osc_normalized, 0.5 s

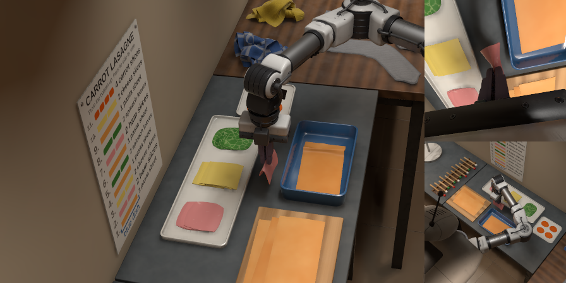R 711 122 905, 0 -1 -100, -100 -2 0, 3. Base. Camera 404 1284 1980, 27 -72 -64, -96 -28 -9

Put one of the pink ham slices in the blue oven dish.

[-0.454, -0.525, -0.047, 0.001, 0.002, -0.013, 0.99, 0.000, 0.000, 0.000]
